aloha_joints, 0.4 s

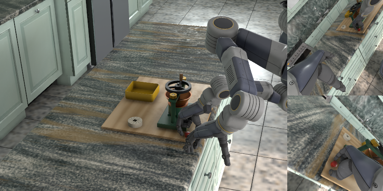R joints -17 4 -11 101 -22 -76 38, 449 -85 907, 0 0 -100, 98 -18 0, 21, tips 15 20 125, 15 71 125, 6 42 73, -10 41 65, -22 40 58. L joints -21 100 102 122 -66 -101 -135, 368 290 1084, 0 0 -100, -82 57 0, 96, tips 15 12 123, 21 -105 124, 4 -106 125, -13 -107 122, -28 -104 102. Torso joints 696. Base. Camera 384 1392 1865, 14 -87 -47, -99 -14 -3
[-0.372, 1.746, 1.782, 2.128, -1.154, -1.761, -2.363, 1.00, 0.015, 0.012, 0.123, 0.021, -0.105, 0.124, 0.004, -0.106, 0.125, -0.013, -0.107, 0.122, -0.028, -0.104, 0.102, -0.293, 0.071, -0.194, 1.770, -0.382, -1.325, 0.668, 0.22, 0.015, 0.020, 0.125, 0.015, 0.071, 0.125, 0.006, 0.042, 0.073, -0.010, 0.041, 0.065, -0.022, 0.040, 0.058, 0.696, 0.000, 0.000, 0.000]

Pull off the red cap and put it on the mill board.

[-0.373, 1.746, 1.782, 2.127, -1.154, -1.760, -2.361, 1.00, 0.015, 0.012, 0.123, 0.021, -0.106, 0.124, 0.004, -0.106, 0.125, -0.013, -0.107, 0.122, -0.028, -0.104, 0.102, -0.293, 0.079, -0.194, 1.772, -0.379, -1.336, 0.663, 0.25, 0.015, 0.021, 0.125, 0.014, 0.076, 0.126, 0.006, 0.043, 0.074, -0.010, 0.041, 0.066, -0.021, 0.040, 0.060, 0.696, 0.000, 0.000, 0.000]
